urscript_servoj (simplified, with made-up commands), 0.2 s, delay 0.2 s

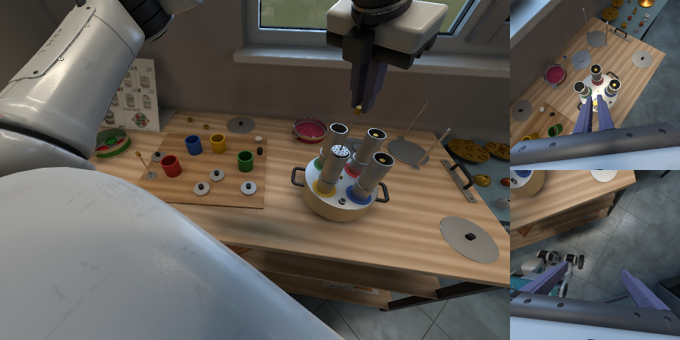R joints 18 108 8 132 -60 97 -138, 269 -349 305, 0 0 -100, 0 -100 0, 128. L joints 111 30 -85 95 -89 87 49, 537 80 365, 42 -13 -90, -31 -95 -1, 12. Torso joints 373. Base. Head 36 49. Camera 133 46 559, 53 39 -75, 59 -81 0
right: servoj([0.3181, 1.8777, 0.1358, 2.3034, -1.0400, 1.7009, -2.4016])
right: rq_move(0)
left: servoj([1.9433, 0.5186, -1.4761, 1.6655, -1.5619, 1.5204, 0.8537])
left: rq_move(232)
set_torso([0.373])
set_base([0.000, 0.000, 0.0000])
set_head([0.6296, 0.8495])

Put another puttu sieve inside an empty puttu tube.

right: servoj([0.3193, 1.8768, 0.1351, 2.3032, -1.0400, 1.7015, -2.4016])
left: servoj([1.8478, 0.5537, -1.5276, 1.7620, -1.6604, 1.4329, 0.9134])
left: rq_move(255)
set_base([0.000, 0.000, -0.0004])
set_head([0.6286, 0.8493])
